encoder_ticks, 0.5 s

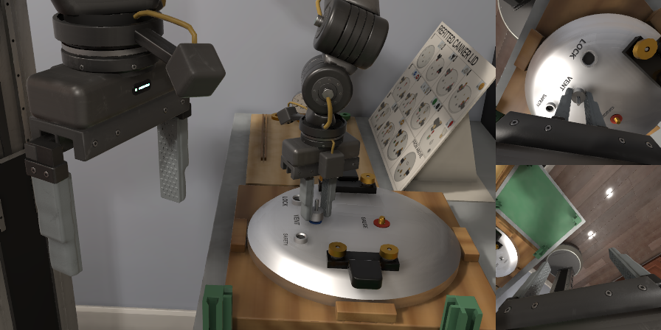R joints 100 44 -113 105 -73 3 150, 502 -329 335, 0 0 -100, 0 -100 0, 110. L joints 65 19 -106 84 -63 -21 115, 459 153 95, 0 0 -100, 62 79 0, 24. Torso joints 944. Base. Camera 777 -625 567, -45 78 -43, 86 50 2
3188,2549,759,3247,1223,2081,3759,110,2782,2262,846,2998,1326,1807,3354,24,944,0,0,2048

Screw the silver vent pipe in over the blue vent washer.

3188,2549,759,3248,1223,2080,3759,110,2843,2239,724,3018,1406,1857,2857,15,945,0,0,2048
